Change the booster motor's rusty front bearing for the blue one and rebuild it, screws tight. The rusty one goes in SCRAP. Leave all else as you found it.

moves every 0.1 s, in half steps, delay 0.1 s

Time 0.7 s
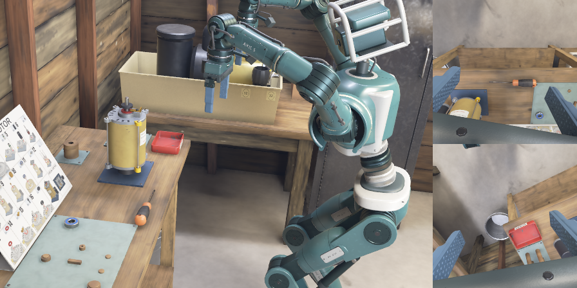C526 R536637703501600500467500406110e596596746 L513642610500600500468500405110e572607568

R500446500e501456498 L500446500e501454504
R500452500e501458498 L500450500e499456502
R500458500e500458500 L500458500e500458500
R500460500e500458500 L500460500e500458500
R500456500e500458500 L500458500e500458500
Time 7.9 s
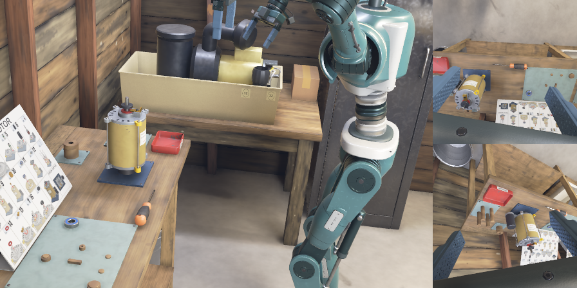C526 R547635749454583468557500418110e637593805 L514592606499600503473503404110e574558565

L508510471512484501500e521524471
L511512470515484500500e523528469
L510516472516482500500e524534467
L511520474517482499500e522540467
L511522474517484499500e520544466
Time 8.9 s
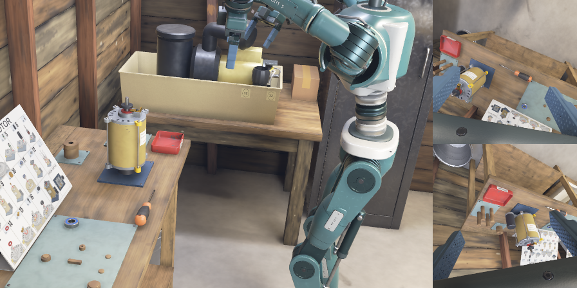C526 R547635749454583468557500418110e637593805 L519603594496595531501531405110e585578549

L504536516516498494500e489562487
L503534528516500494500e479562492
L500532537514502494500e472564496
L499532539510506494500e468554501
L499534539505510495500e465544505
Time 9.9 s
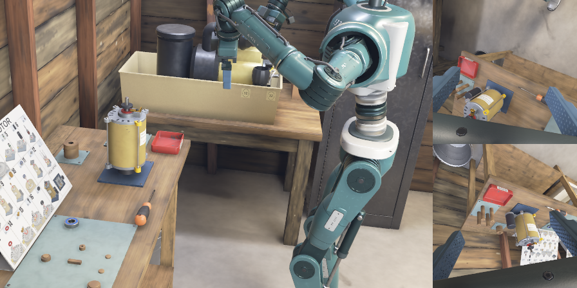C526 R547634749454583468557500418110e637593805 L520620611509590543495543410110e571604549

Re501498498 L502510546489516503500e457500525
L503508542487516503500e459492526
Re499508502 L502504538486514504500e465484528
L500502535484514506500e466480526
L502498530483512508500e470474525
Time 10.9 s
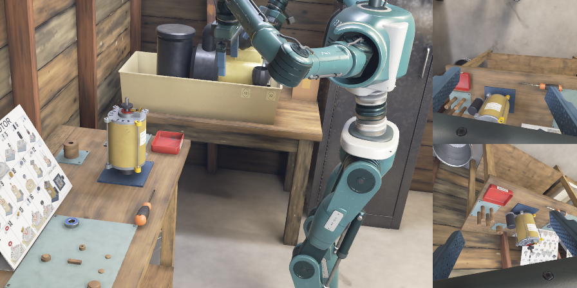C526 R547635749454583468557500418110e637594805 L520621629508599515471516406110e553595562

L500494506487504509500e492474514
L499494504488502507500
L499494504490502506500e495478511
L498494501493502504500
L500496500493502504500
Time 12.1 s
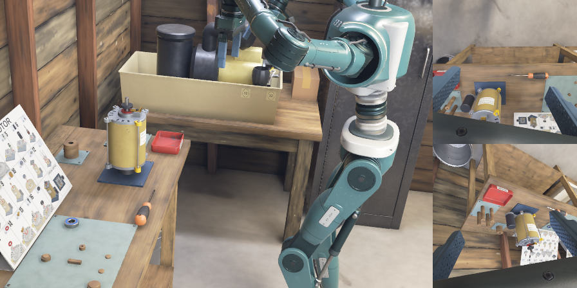C526 R547635749454583468557500418110e637594805 L519619630500600500467500406110e550588566

B507510504
B509514505
B511518506
B513521507
B516523508
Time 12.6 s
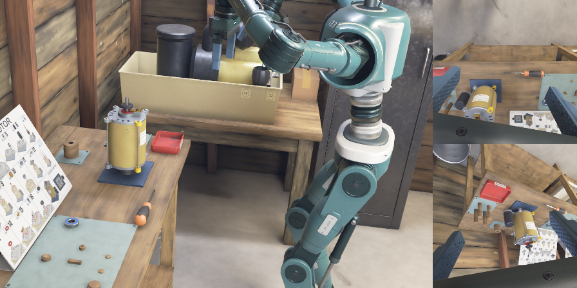C526 R541635744454583467559500419110e630594801 L515619624500600500469500405110e546588561

B518526509
B519530510
B520533511
B522534512
B523536513
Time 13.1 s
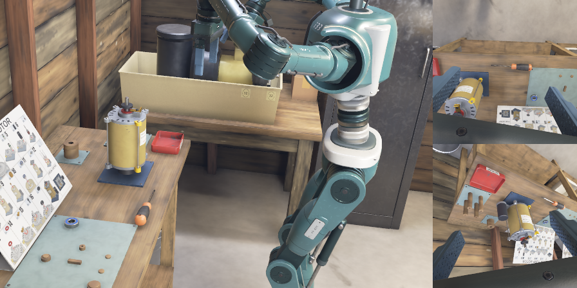C526 R525635730456583465561500421110e612594790 L503619610500600500472500404110e537588547

B524537513
B525539514
B526539514
B526540514
B526541514
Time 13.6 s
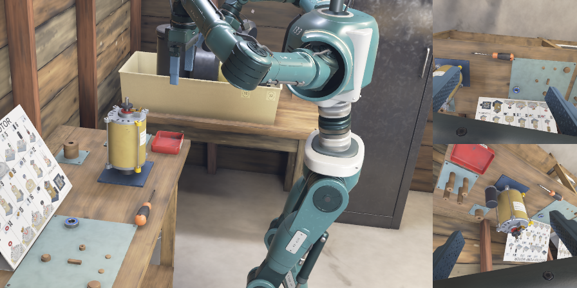C526 R503635710457583463565500424110e587594774 L487619588500600500477500403110e524588528

B525540514
B525540514
B525539513
B524537513
B523536513
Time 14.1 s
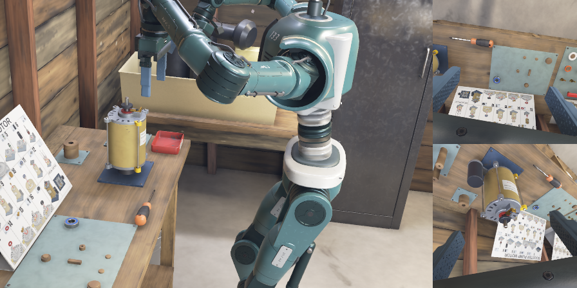C526 R482635687459583461569500428110e562594755 L472619565500600500482500402110e512588506

B522534512
B521532511
R500500500 B519529510
B517526509
B515524508
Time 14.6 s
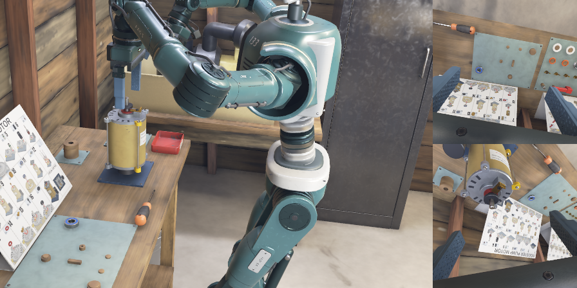C526 R465635668461583459572500431110e542594739 L460619545500600501486501401110e503588488

B513521507
B511517506
B509513505
B507510504
B504506502
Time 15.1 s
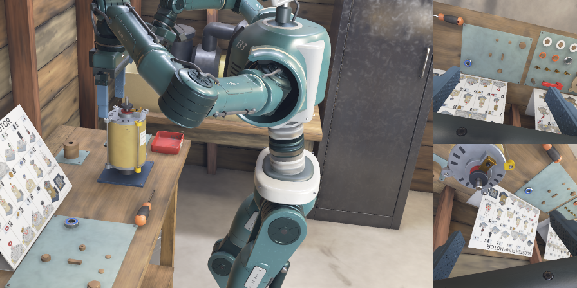C526 R455635656462583459574500432110e531594729 L454619533500600501488501401110e498588478

hold
hold
hold
hold
hold
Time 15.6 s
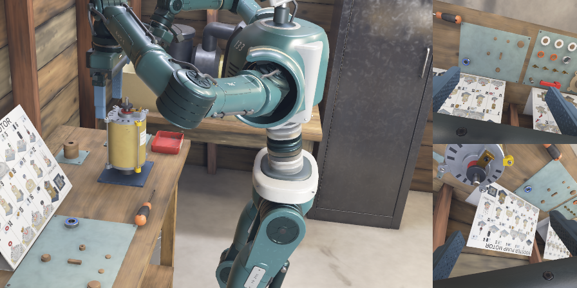C526 R454635654462583458574500433110e529594728 L453619532500600500489500401110e497588476

R498504501501506496460
R495508503505516491500
R490516506507528483500
R488522507508536477500
R487524509510542474500
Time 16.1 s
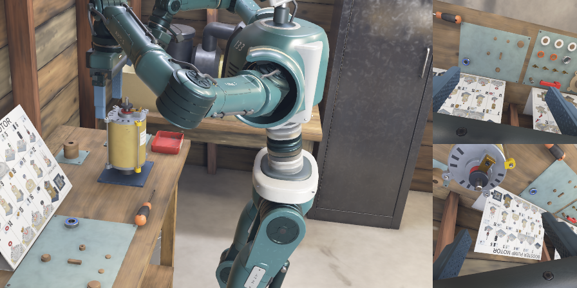C526 R453636655464586465566497425087e526592727 L453619532500600500489500401110e497588476

R487524509512544472500
R488524507512544472500
R488524507512544472500e447474466
R488524507510546472500e450476465
R488522507510546474500
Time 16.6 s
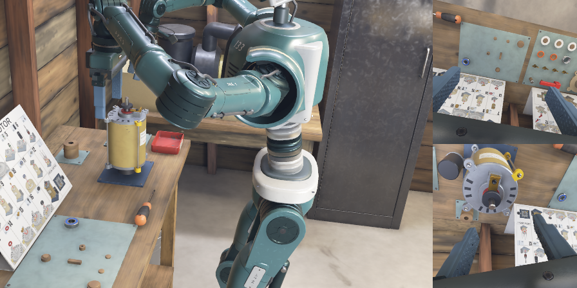C526 R449643657477596485531493405070e513587719 L453619532500600500489500401110e497588476

R490524506511544474500
R492522506511540474500
R493516504508530479500
R495510503503520488500
R499506502502510494500
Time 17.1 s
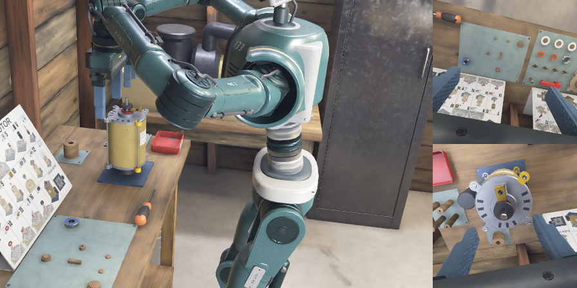C526 R447649658498600499493499400070e501584710 L453619532500600500489500401110e497588476

R500502500
hold
hold
R498510501500500500486
R496526501
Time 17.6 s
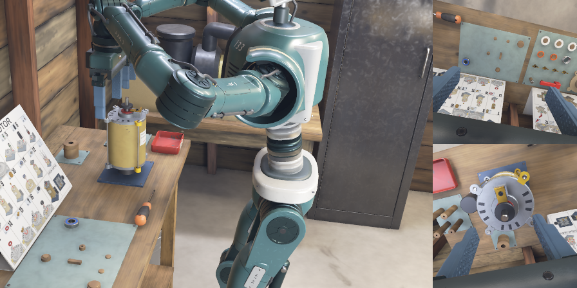C526 R446649658500600500489500401070e500584709 L453619532500600500489500401110e497588476

R491546502e491512495
R489558503499498502500
R491562502
R498556501
R499544502
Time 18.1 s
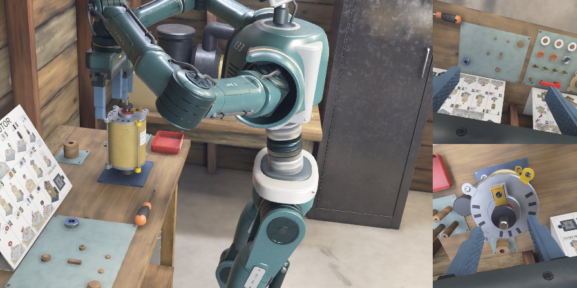C526 R444661659500600500489500401056e497589708 L453619532500600500489500401110e497588476

R500532500
R500518500
R500506500
hold
R500498500502500501460
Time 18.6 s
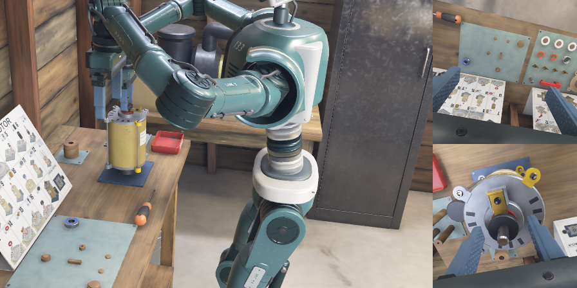C526 R444669659500600500489500401056e496592708 L453619532500600500489500401110e497588476

R500500500502500501460
R500500500500500500460
R500500500500500500460
R500500500500500500490
R500500500500500500490
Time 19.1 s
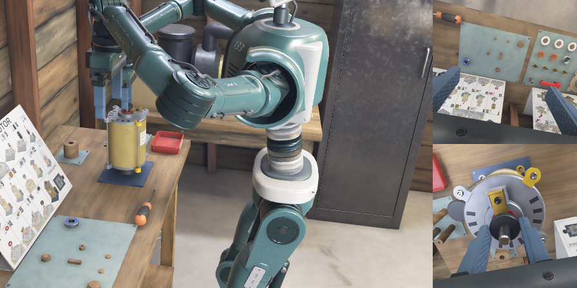C526 R444668659500600500489500401037e496592708 L453619532500600500489500401110e497588476

R500500500500500500490
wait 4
R501488498
R501472498
R498446499e508472500
R497426495e509464498
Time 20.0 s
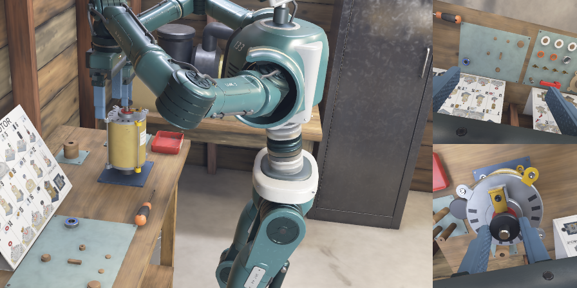C526 R444665659500600500489500401036e497591708 L453619532500600500489500401110e497588476

R492420469e494466484
R487432442e474468461
R480460417e456476442
R476486402e447488429
R474500395e446494420
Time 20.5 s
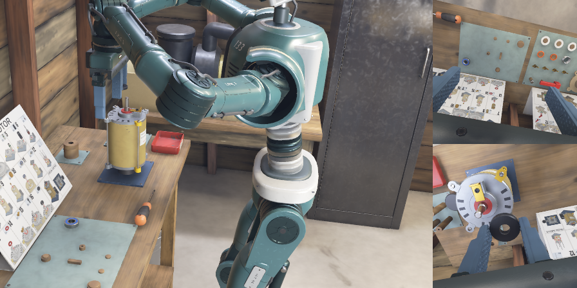C526 R441649645500600501489501401036e493583701 L453619532500600500489500401110e497588476

R473504397
R476516402
R479534411
R485564442
R493592473e480542474
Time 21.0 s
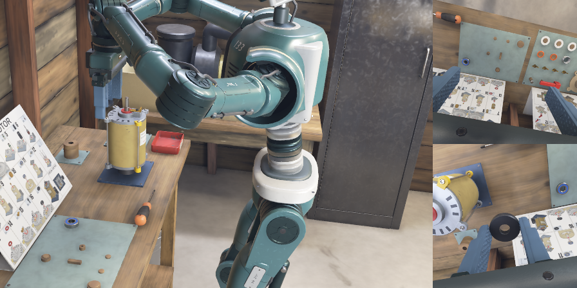C526 R435654620501600501489501401036e480585680 L453619532500600500489500401110e497588476

R497606495e487546488
R500608500e488552490
R500606500e490558491
R500606500e491560487
R499608502e492558483
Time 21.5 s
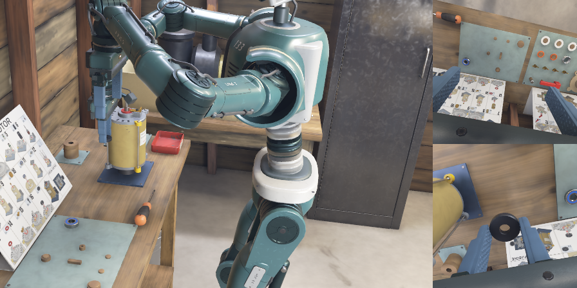C526 R435681618501600500489500401036e476598675 L453619532500600500489500401110e497588476

R499606502
R500606500
R502606501
R501602498499498502500
R500596500e506560471
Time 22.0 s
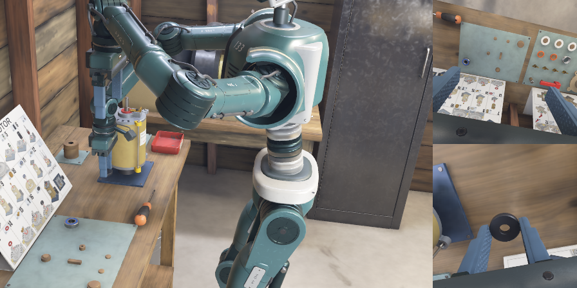C526 R435710618501600500489500401036e475615669 L453619532500600500489500401110e497588476

R500578500
R500558500
R500542500
R500528500
R500514500
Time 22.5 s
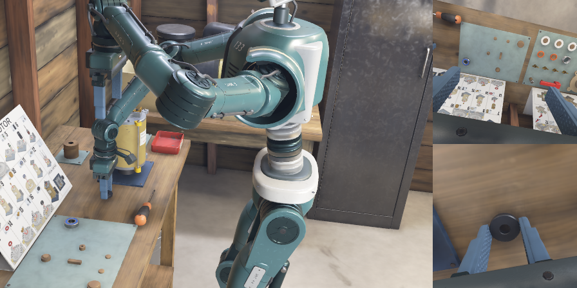C526 R435727618500600500490500401036e477628663 L453619532500600500489500401110e497588476

R500506500500500500519
hold
hold
hold
hold
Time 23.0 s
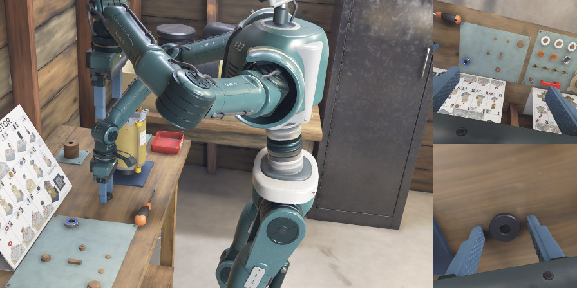C526 R435728618500600500490500401055e477630662 L453619532500600500489500401110e497588476

hold
R500488500
R500472500
R499446502
R502426501500500500504e489442526
R505414497500492500500e490432526
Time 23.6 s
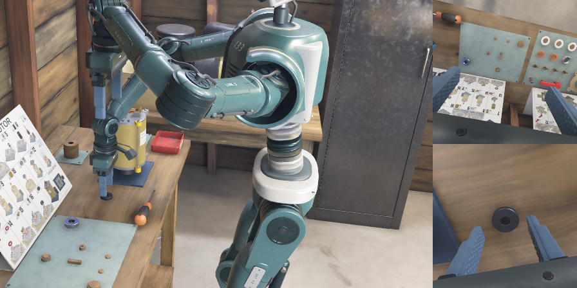C526 R435720618500600500490500401056e476626665 L453619532500600500489500401110e497588476

R515420492501478498500
R529442487501460498500
R540466482501446498500
R543486479501436498500
R545496480501432498500e499488502
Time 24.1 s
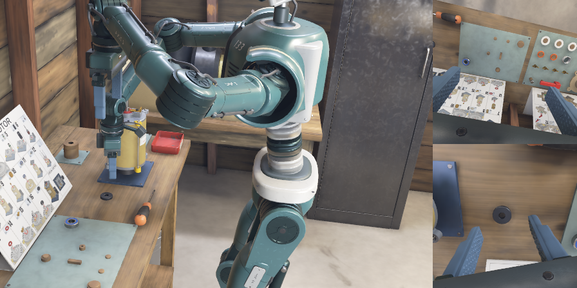C526 R442705615500600500522500402059e475613671 L453619532500600500489500401110e497588476

R547500480501432498500e497488495
R548500478501434498500e498490493
R546500478501434498500e499494496
R548502478499432498500e498494493
R548502478499432498500
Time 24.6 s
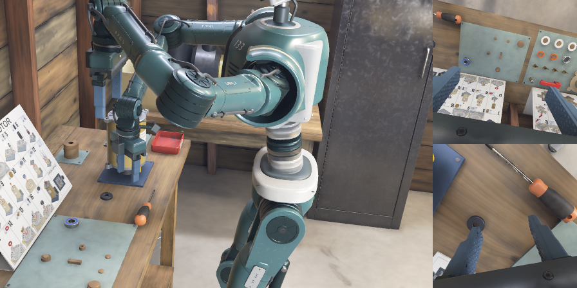C526 R454704610500600500574500433059e475610670 L453619532500600500489500401110e497587476

R545500480500434500500
R543504481500438500500
R538510482500444500500
R529518487501460498500
R515520492501478498500
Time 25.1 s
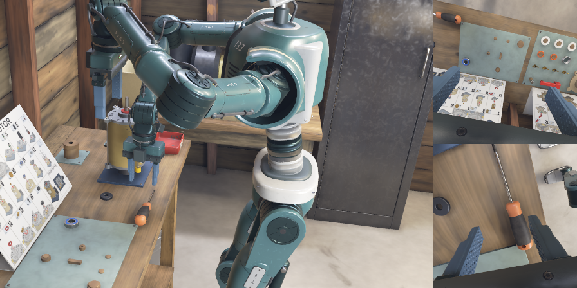C526 R465706605500600500599500484059e474610667 L453619532500600500489500401110e497588476

R505514497
hold
hold
R500500500
R501502498
R502510494
